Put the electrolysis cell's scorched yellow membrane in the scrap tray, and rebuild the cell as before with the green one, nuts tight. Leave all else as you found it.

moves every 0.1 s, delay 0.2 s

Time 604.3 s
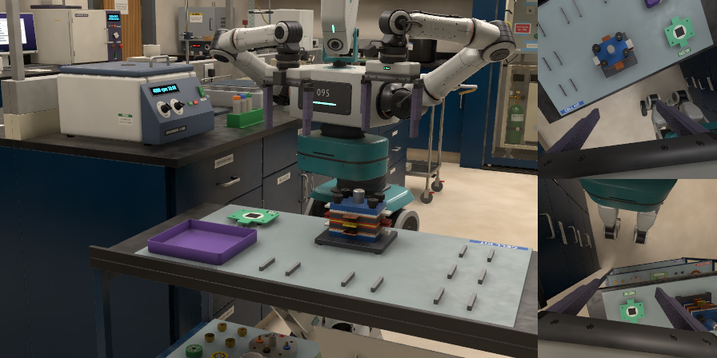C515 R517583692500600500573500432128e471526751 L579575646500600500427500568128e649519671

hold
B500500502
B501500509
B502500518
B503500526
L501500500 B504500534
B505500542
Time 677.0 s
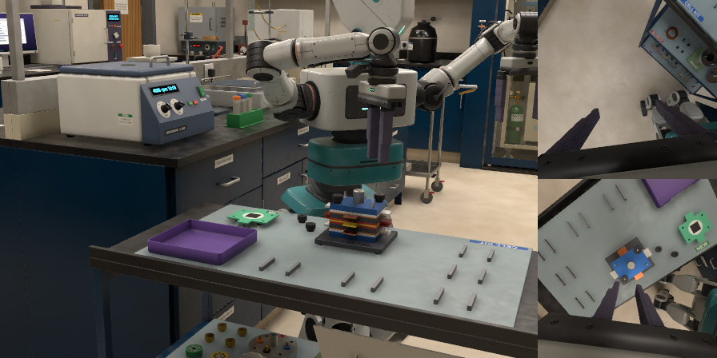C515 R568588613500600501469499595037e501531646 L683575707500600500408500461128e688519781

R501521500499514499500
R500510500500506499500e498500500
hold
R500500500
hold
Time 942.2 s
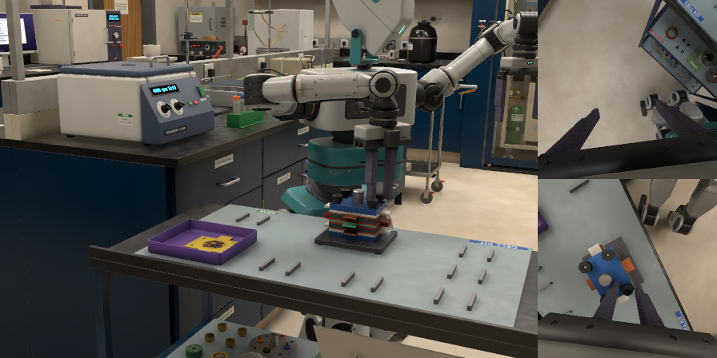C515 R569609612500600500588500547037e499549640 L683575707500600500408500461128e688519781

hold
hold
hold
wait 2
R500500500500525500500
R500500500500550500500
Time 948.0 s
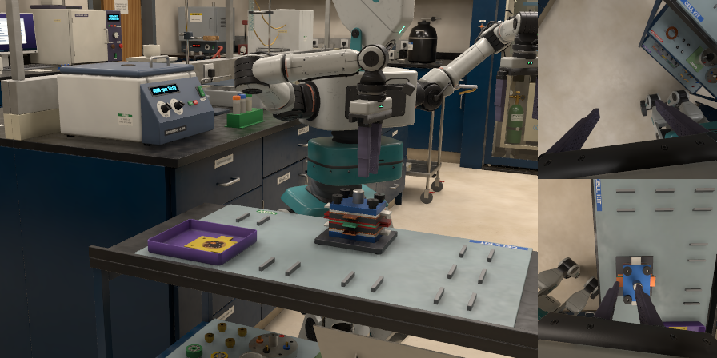C515 R562594616500600500452500412036e493539645 L683575707500600500408500461128e688519781

R490502505500444501500
R489502505500444501500
R489502505500443500500
R490503505501443500500
R491505505500444501500e492507502
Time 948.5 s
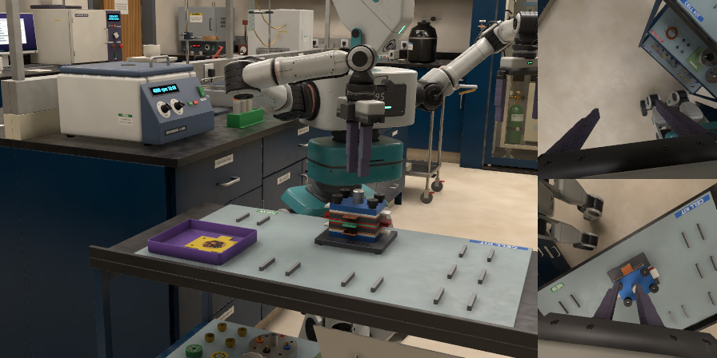C515 R556595619500600499554500416036e487543646 L683575707500600500408500461128e688519781

R491507504500444501500e492504503
R492507503500444500500
R495508502500448500500
R497509502500455500500
R499507501500470501500
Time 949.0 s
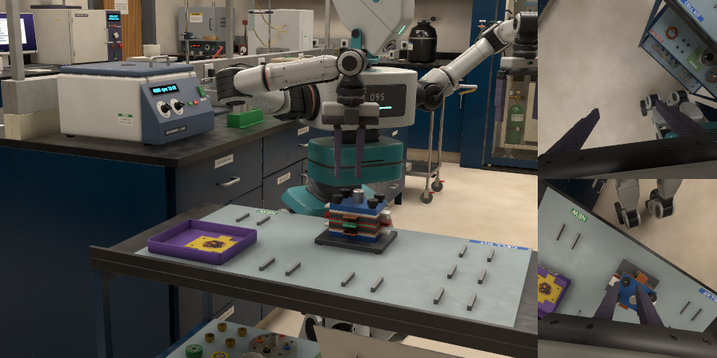C515 R551598621500600500600500506036e482547647 L683575707500600500408500461128e688519781

R500505500500485501500
R500503500
R500501500500499500500
hold
hold
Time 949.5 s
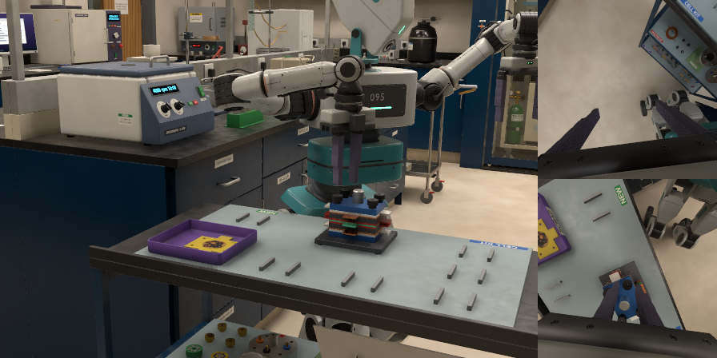C515 R550601621500600500585501552036e481550647 L683575707500600500408500461128e688519781

hold
R500509500
R500517500
R500518500501500499500
R499513500
R499507501500500500500
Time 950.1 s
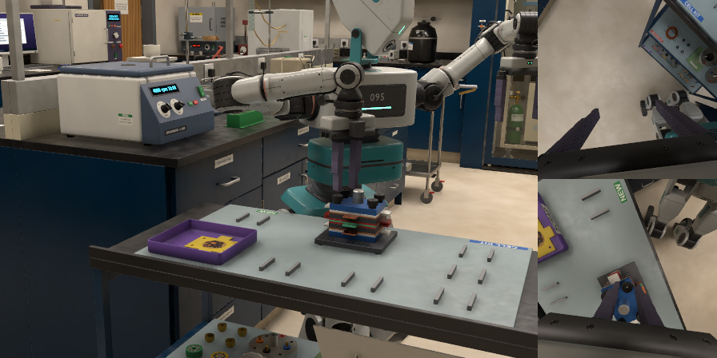C515 R550606621500600500585500552036e481551647 L683575707500600500408500461128e688519781

R500502500
hold
R500500500500500500478
hold
hold
hold
